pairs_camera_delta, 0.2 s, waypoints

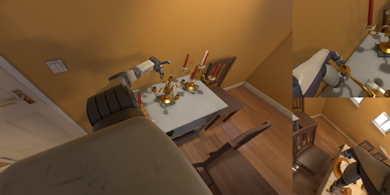R 546 363 67, 1 63 78, 90 -34 27, 96, tips 15 -12 123, 21 106 124, 4 106 125, -13 107 122, -28 104 102. L 142 -208 953, 30 63 72, -13 77 -62, 38, tips 15 -20 124, 24 -73 125, 6 -73 125, -10 -40 65, -22 -39 59. Base. Head 66 50. Camera 1600, 0 -64 -77

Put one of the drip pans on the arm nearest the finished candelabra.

R: position x=+0 y=+0 z=+0 | L: position x=+0 y=-6 z=-8 rotation rx=-0.6 ry=+0.8 rz=+0.0 grip=+17 thumb thumb_x=+0 thumb_y=+12 thumb_z=+0 index index_x=+0 index_y=-12 index_z=+0 middle middle_x=+0 middle_y=-13 middle_z=+0 ring ring_x=+0 ring_y=+0 ring_z=+0 little little_x=+0 little_y=+0 little_z=+0 | base forward=+0 left=+0 turn_left=+0.0 | head pan=-0.1 tilt=+0.0
